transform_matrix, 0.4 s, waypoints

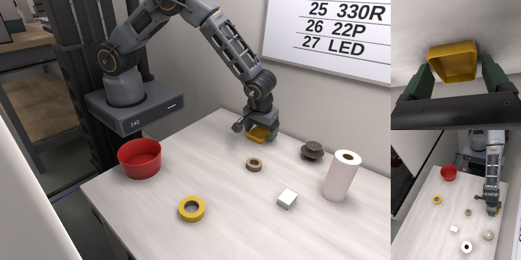R 530 221 23, -2 26 -97, -100 -3 1, 80. Camera 861 -391 483, -60 57 -56, 70 71 -3
matrix: 0.032 -0.999 -0.016 0.530 -0.966 -0.035 0.256 0.221 -0.256 0.007 -0.967 0.023; gripper: 0.080

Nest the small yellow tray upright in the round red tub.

matrix: 0.031 -0.999 -0.015 0.530 -0.966 -0.034 0.255 0.222 -0.256 0.007 -0.967 0.023; gripper: 0.056
